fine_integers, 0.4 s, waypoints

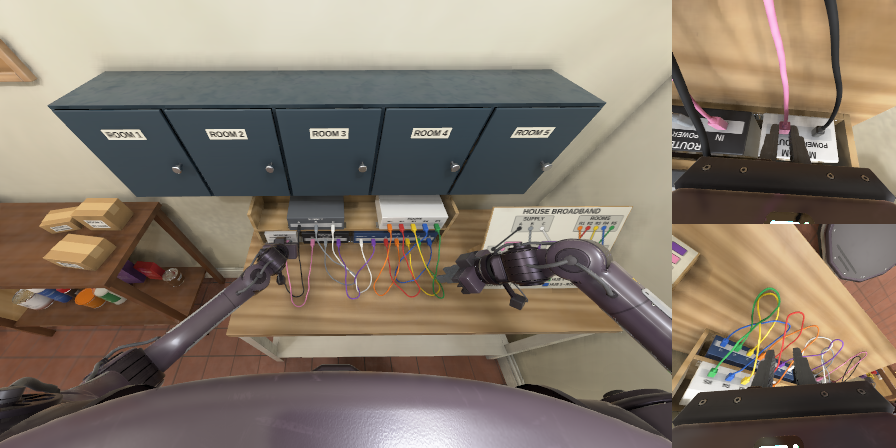R 403 -310 184, 33 32 -89, -70 72 0, 25. L 592 184 54, 73 0 -68, -1 100 0, 14. Base. Head 0 52. Camera 127 -1 770, 62 0 -79, 0 -100 0
40266,-30955,18381,-10153,24936,2470,2496,59163,18420,5359,-81,23191,11,1401,0,0,0,-10,9068

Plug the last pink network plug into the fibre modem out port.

40332,-30974,18344,-10155,24932,2447,2496,60363,18419,5359,-204,23128,101,0,19,-42,-4,76,9098
